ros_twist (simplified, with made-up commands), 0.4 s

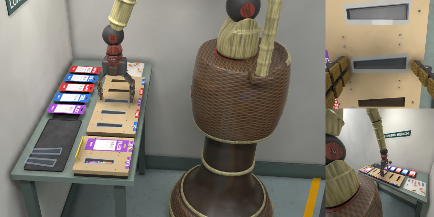R 515 54 44, -1 0 -100, 100 -4 -1, 111. Camera 339 1397 871, -1 -84 -54, -100 -1 3

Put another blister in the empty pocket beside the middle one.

twist: {linear: {x: 0.023, y: 0.040, z: 0.054}, angular: {x: 0.00, y: 0.01, z: 0.00}}
gripper: {position: 0.115}
